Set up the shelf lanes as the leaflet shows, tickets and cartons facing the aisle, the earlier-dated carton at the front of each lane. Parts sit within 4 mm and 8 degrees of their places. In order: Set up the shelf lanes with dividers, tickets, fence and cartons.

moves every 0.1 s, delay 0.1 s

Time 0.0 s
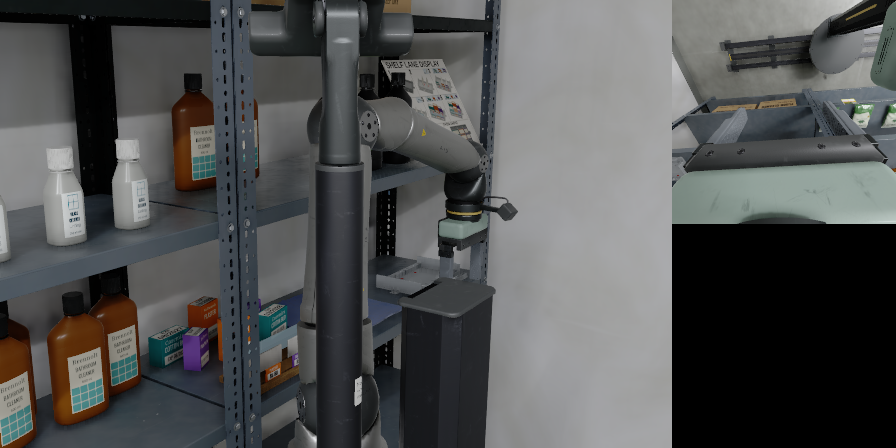C514 R562614580500600500443500418110e507534512

hold
B500498500
B500493500
B500487500
B500480500
B500474500
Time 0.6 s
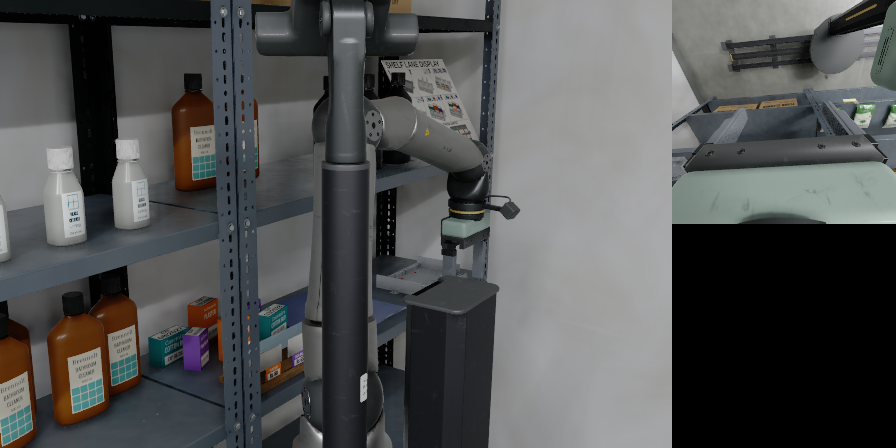C514 R564614584500600500443500418110e508534515

B500467500
B500461500
B500456500
B500452500
B500447500
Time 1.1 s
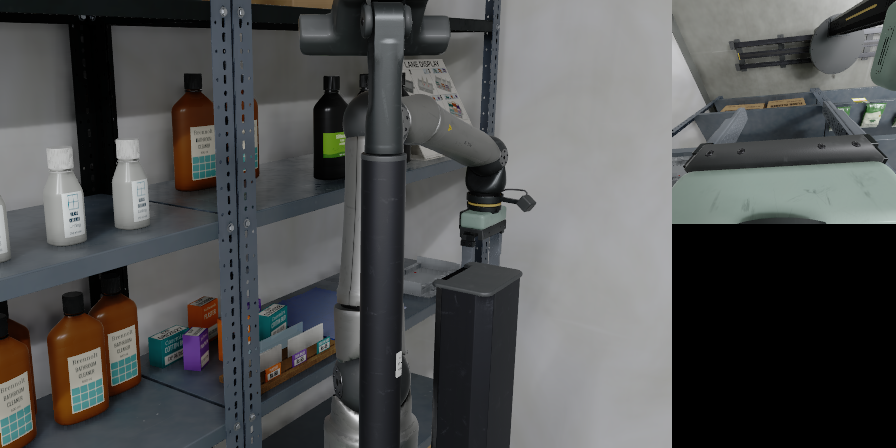C514 R576614601500600500443500418110e519534530

B500442500
B500438500
B500436500
B500434500
B500431500
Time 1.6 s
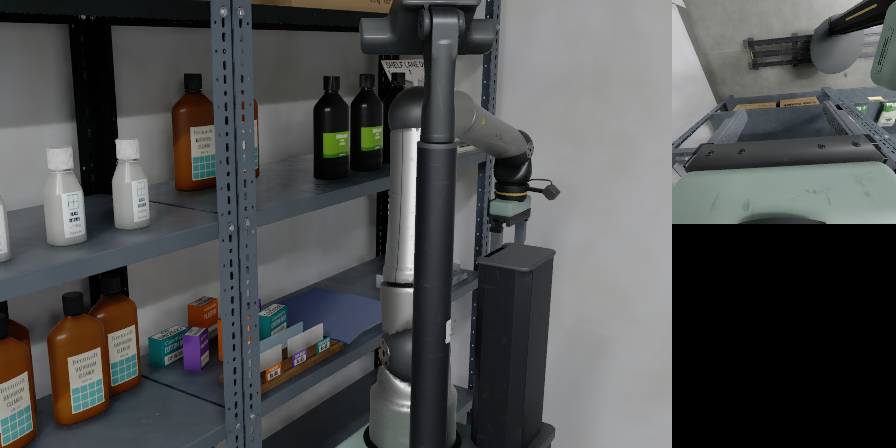C514 R595614628500600500443500418110e538534557

B500429500
B500429500
B500430500
B500430500
B500430500
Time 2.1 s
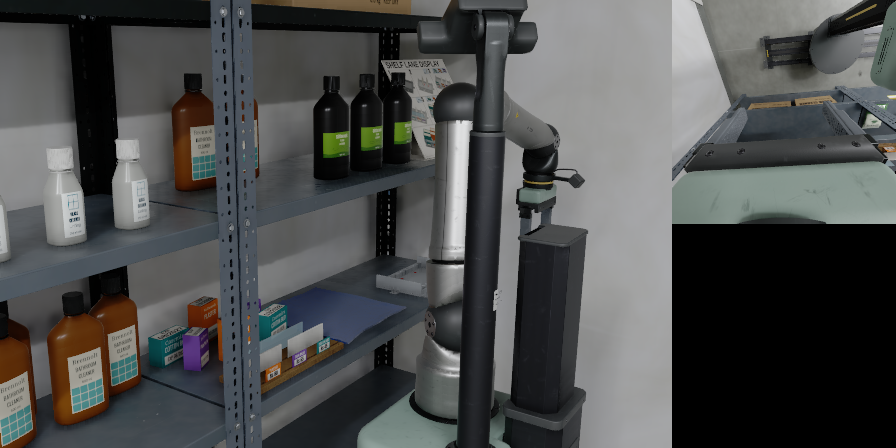C514 R618614661500600500443500418110e560534589

B500432500
B500434500
B500437500
B500441500
B500445500
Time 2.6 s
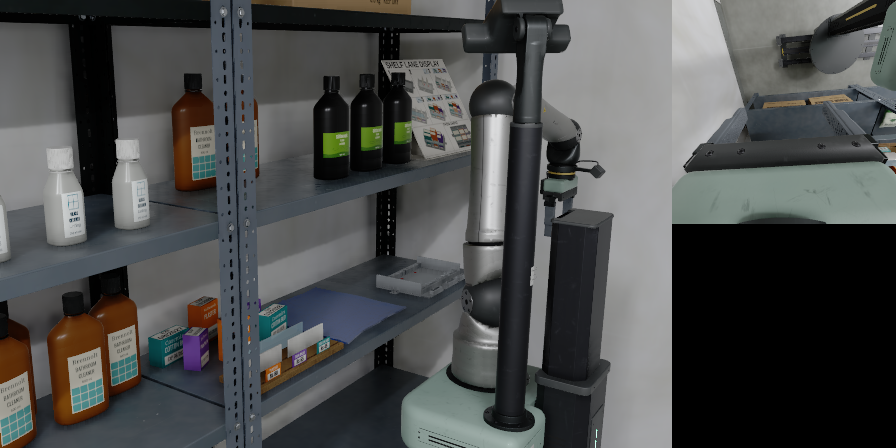C514 R639614691500600500443500418110e581534620

B500449500
B500454500
B500460500
B500466500
B500471500
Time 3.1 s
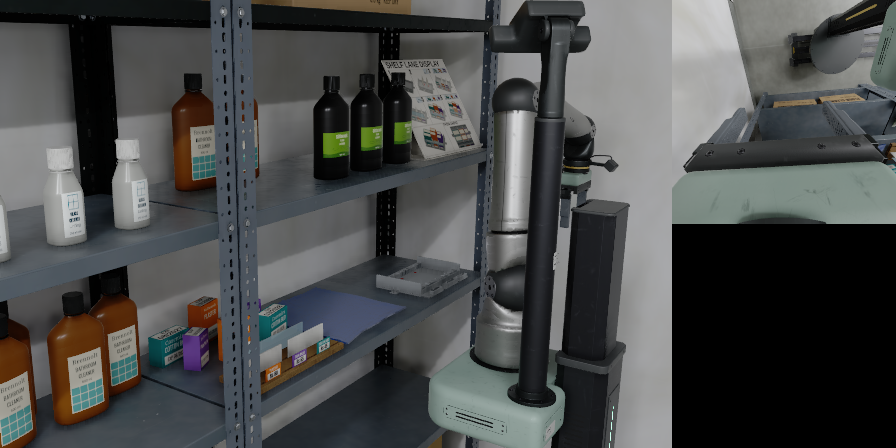C514 R653614712500600500443500418110e597534642

B500477500
B500484500
B500490500
hold
hold
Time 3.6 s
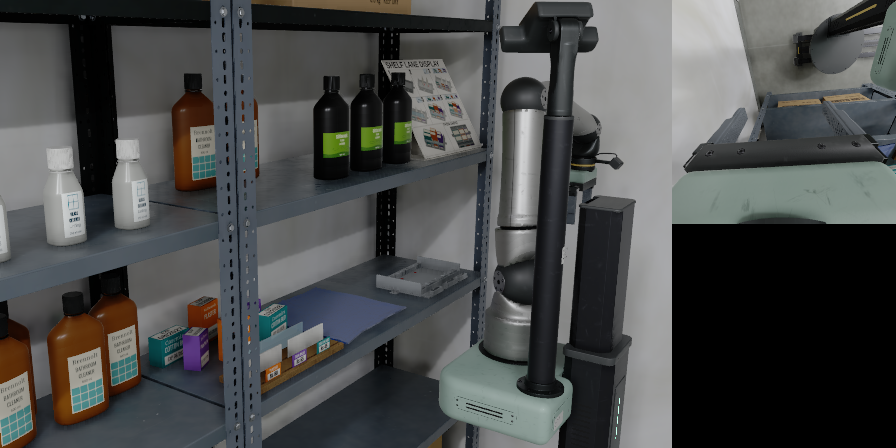C514 R659614720500600500443500418110e603534652

hold
hold
hold
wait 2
R499501502
R496503505501501501500
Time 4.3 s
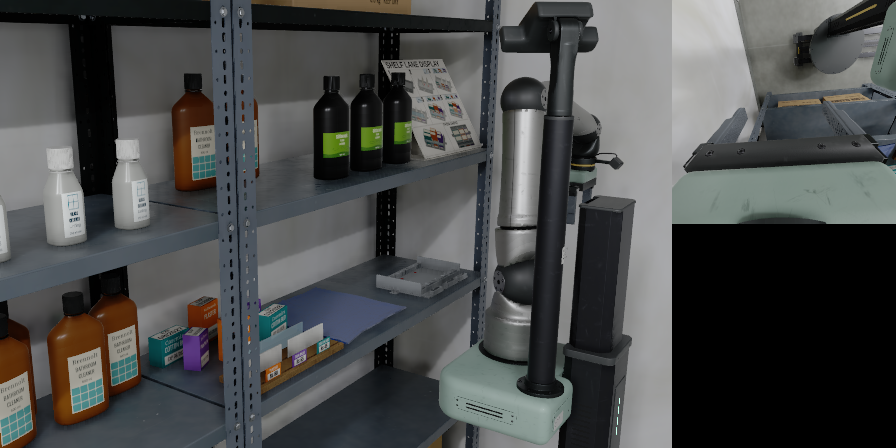C514 R659614720500600500443500418110e604534652

R493506509502502501500
R489509513503503501500
R485511518504504502500e502501503
R482513521505505503500e503501504
R479516524506506504500e501502506
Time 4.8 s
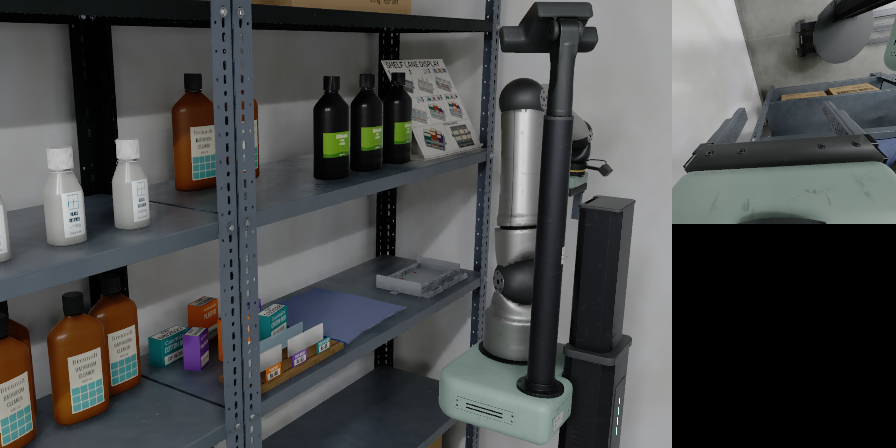C514 R653619727497600505439503421110e603534654

R473519527506507505500e501502508
R470520529506509507500e502502509
R467521529507511508500e502503510
R463523530507512509500e502503510
R459523529506514510500e504504510
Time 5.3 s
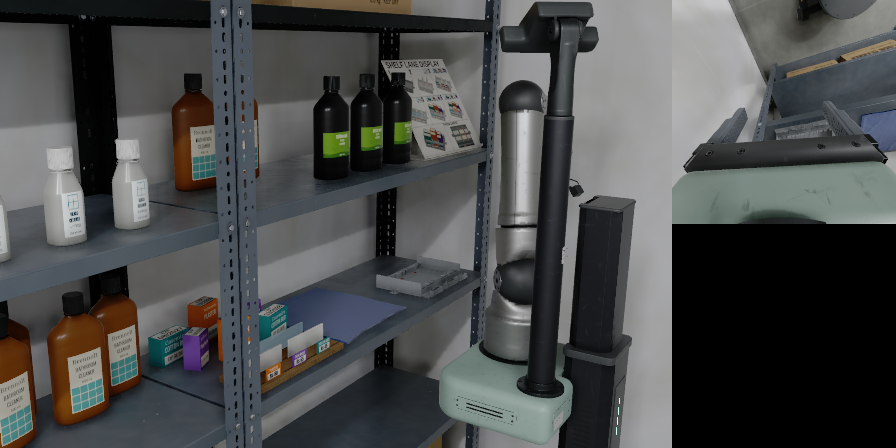C514 R636630742487598518426503433110e604536659

R457523528506516511500e505504510
R455523526505517513500e506504511
R454522524504518514500e507504511
R454521521503520515500e508505511
R453519517502521516500e509505509
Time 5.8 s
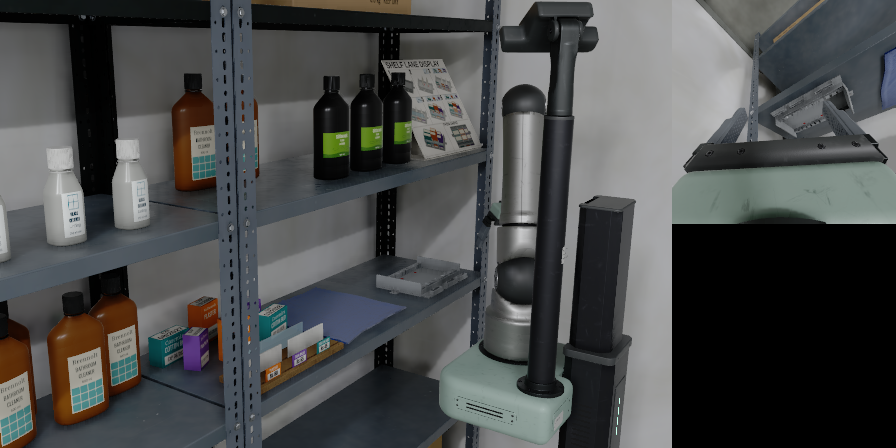C514 R612643757473591532409488460110e607538665

R454517514501522516500e510505509
R455515511499523517500e511505509
R457512507497523517500e513505508
R460509504496524517500e514505507
R463507500495524517500e514504505
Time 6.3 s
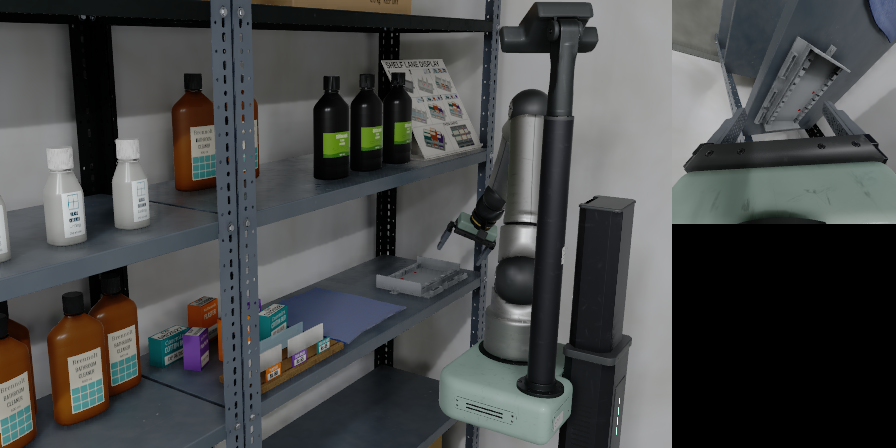C514 R587651763463582544409458502110e612541671

R466505497494523516500e515504504
R468502494493522516500e515504503
R471500492493522515500e515504502
R475498490492521513500e516504501
R478497488492519513500
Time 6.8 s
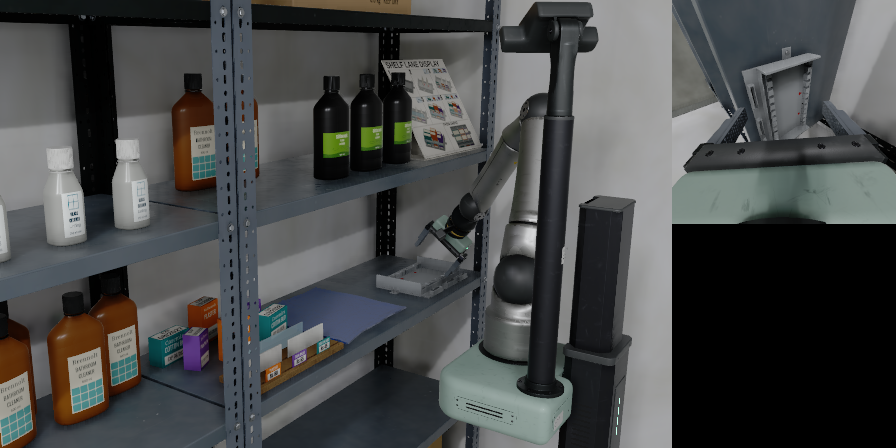C514 R569653760461577551436438545110e619543673

R480496488492518512500e515503499
R483496486492516510500e512503498
R485495485492515510500e512502497
R489494486493514508500e511502498
R490495487494512507500e510502498
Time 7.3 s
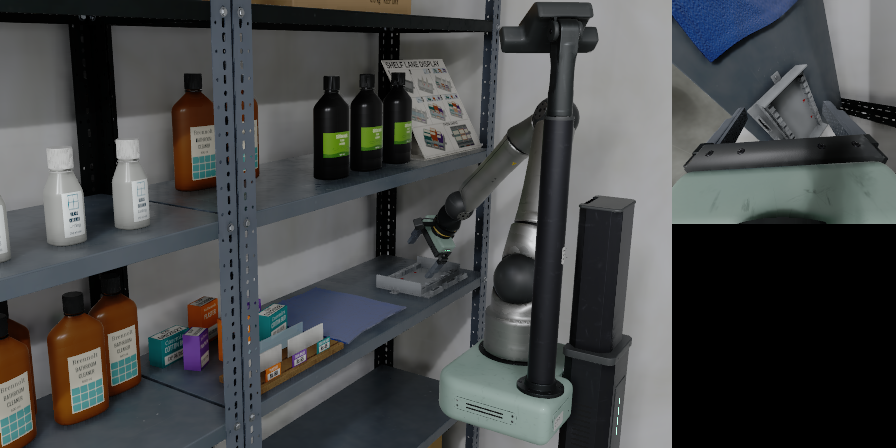C514 R560651752462577551467437570110e627545672

R492496488494510506500e509502498
R494495489495508505500e508502498
R495496492496506503500e506501498
R497498494497505502500e504501499
R498499496498503502500e503501499
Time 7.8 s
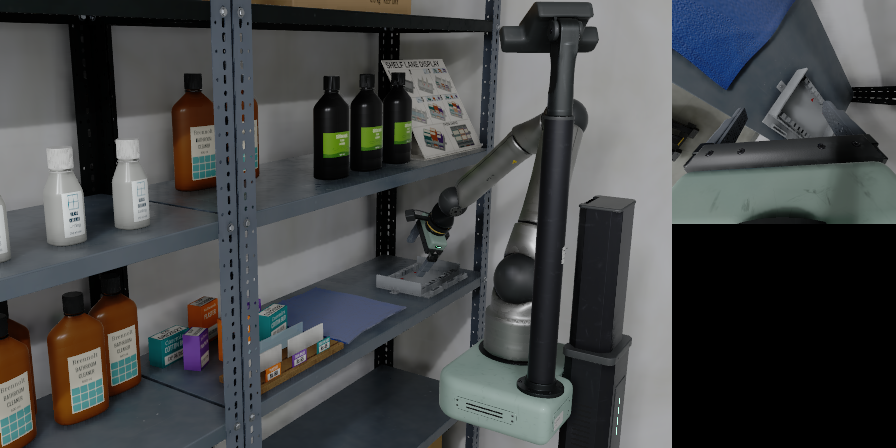C514 R556648746464579550485442580110e631546671

R499499497e502500500
Re501500500
hold
hold
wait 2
R498501499
